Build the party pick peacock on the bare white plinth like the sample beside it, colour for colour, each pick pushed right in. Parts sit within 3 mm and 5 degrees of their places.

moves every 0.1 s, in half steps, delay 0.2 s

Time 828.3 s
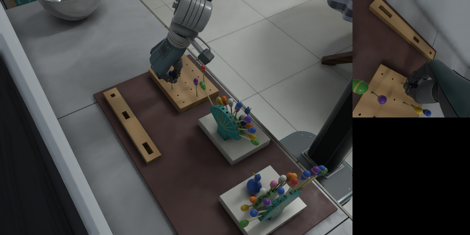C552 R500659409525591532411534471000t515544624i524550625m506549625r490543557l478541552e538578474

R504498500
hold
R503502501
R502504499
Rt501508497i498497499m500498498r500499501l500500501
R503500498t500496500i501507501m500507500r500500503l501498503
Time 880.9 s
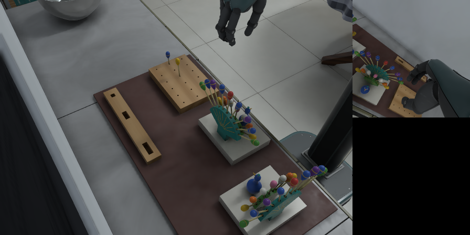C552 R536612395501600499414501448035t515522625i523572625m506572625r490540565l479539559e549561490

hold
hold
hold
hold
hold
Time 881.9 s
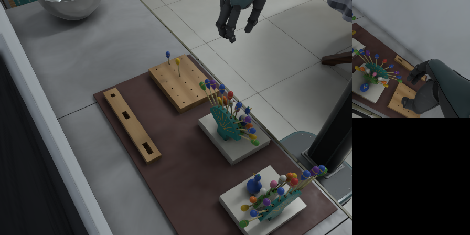C552 R536612396501600500414501449036t515521625i523572625m506572625r490540566l479539559e549561491

done
